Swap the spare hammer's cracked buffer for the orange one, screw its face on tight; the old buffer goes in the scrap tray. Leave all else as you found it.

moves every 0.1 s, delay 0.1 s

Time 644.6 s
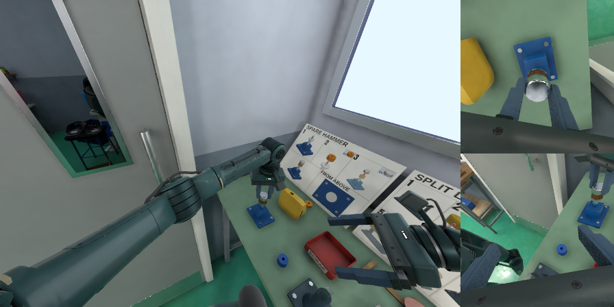C534 R558588288421554528539510591110e612598209 L533619346499600500402499482033e474568301

L500500498500447499500e499504499
L500499499500446498500
L500499499500446498500
L501499499500447499500
L501499499500447499500
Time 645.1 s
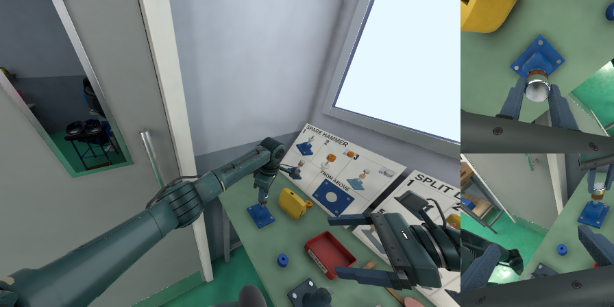C534 R558588288421554528539510591110e612598209 L533619346500600499463499407033e475571300

L501499499500450499500
L501499499500469499500
hold
hold
L501500500500500499500
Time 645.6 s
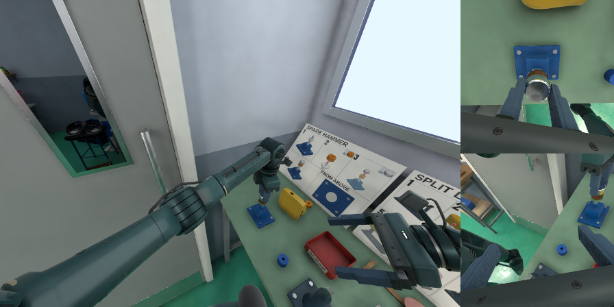C534 R558588288421554528539510591110e613598209 L533619346500600499519499402033e476573299

hold
L501500500500500499515
hold
L500500500500504500500
L499500500500523500500
L499500500501542500500e494496505
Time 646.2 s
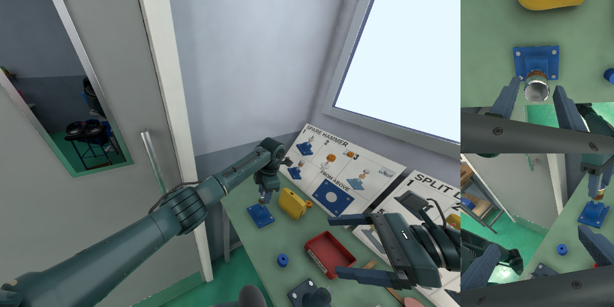C533 R558588288421554528539510591110e613598210 L533619346500600499505499400048e476572299

L500500500501551500500
L500499500500553500500
L500500500500553501500
L500500500500553501500
L500500500500554500500
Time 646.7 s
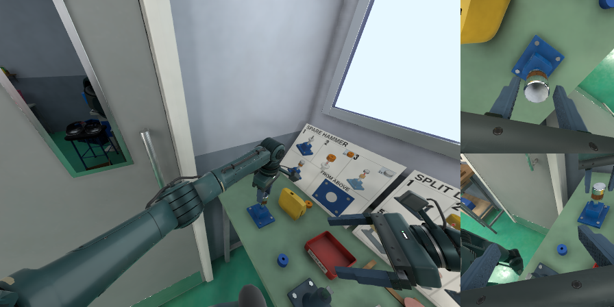C533 R558588288421554528539510591110e613598210 L533619346500600500426500433048e474570301

L500500500500554500500e496493504
L500500500500553501500
L499500500500553501500
L500500500500553500500
L500500500500553500500
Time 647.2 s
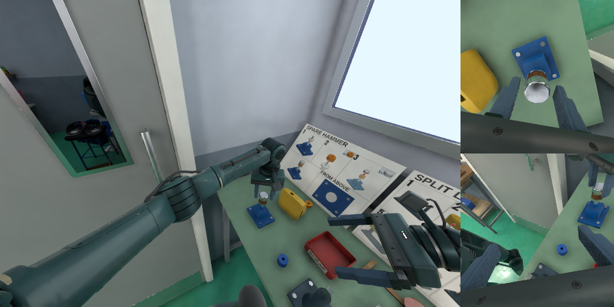C533 R558588288421554528539510591110e612598210 L533619346499600500404499527048e473567302

L500500500500554500500
L500500500500554500500
L500500501501553501500e498493503
L500500500500553501500
L500499500500553500500
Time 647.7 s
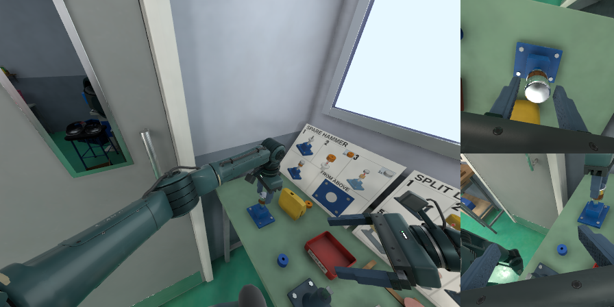C534 R558588288421554528539510591110e613598209 L533619346499600500471499596048e472565304

L500500500500553500500
L500500500500553501500
L500500500500553501500
L501500500500554500500
L500500500501554500500e496496503
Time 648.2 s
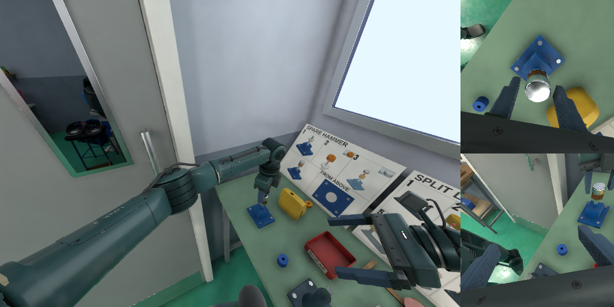C533 R558588288421554528539510591110e612598209 L533619346500600500573500569048e471563304

L500500500501553500500
L500500500500553500500
L500500500500553500500
L500500500500550501475
L500500500500531501500
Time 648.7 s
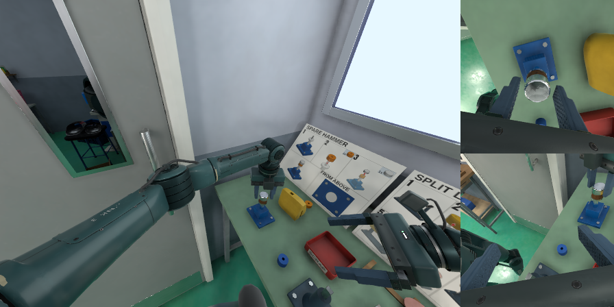C533 R558588288421554528539510591110e613598210 L533619346500600500597500478047e470561305

L500500500500508500500
L500500500500480499500e498497502
L500499500500457499500
L500499500500448499500
L500499500500447499500
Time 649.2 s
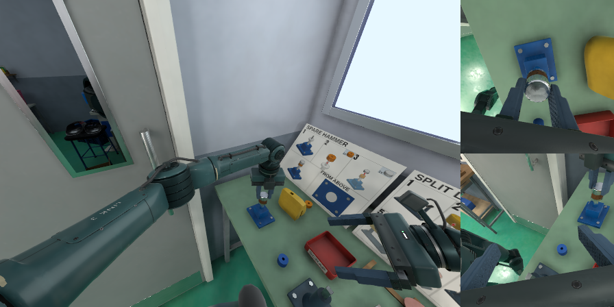C534 R558588288421554528539510591110e612598210 L533619346500600501598500520033e470561305

L500499500500446499500
L500499500500446499500
L500499500500447499500
L499499500500447499500
L499499500500446499500
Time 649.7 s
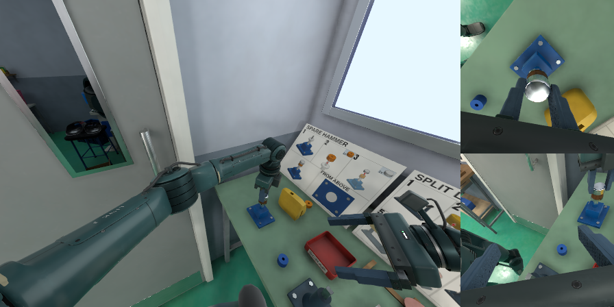C534 R558588288421554528539510591110e612598209 L533619346499600500545500589033e471563304

L499499500500446499500e499502500
L499499499500446499500
L499499499500446500500
L499499499500447500500
L499499499500447500500
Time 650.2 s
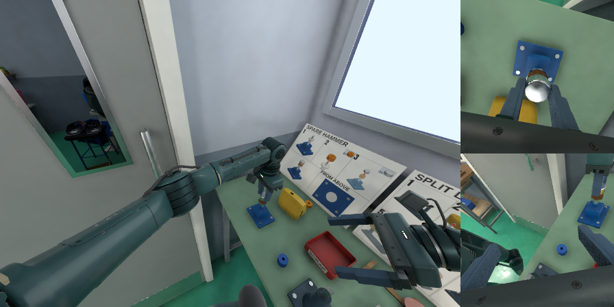C534 R558588288421554528539510591110e612598209 L533619346499600500448500585033e472564303

L499499499500446500500
L499499499500446499500
L499499498500447499500e499503500
L500499498499447499500
L500499498499446499500
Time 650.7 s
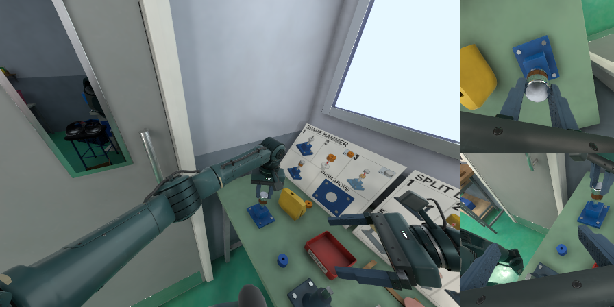C534 R558588288421554528539510591110e612598209 L533619346499600500400499492033e473567302

L500499498500446499500
L500499498500447499500
L500499499500447499500
L500499499500447499500e500504498
L501499499500446498500
